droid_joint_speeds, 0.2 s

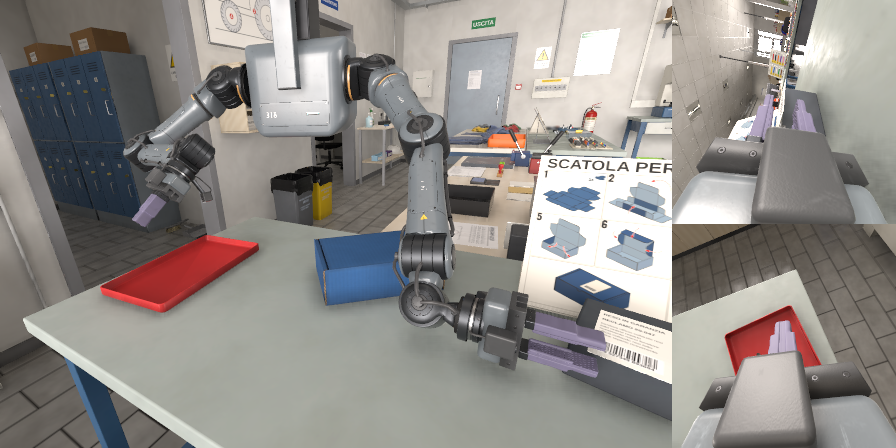R joints 35 49 -64 129 14 -97 75, 493 -230 149, 70 -33 -64, -42 -91 0, 0. L joints 63 30 -105 34 -17 -79 53, 656 602 75, 29 96 0, 0 0 -100, 29. Torso joints 403. Base. Camera 1046 390 377, -90 -26 -35, -26 97 -4

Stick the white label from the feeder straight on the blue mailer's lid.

[0.00, 0.00, 0.00, 0.00, 0.00, 0.00, 0.00, 1.00, 0.00, 0.00, 0.00, 0.00, 0.00, 0.00, 0.00, 1.00, 0.000, 0.000, 0.000, 0.00]
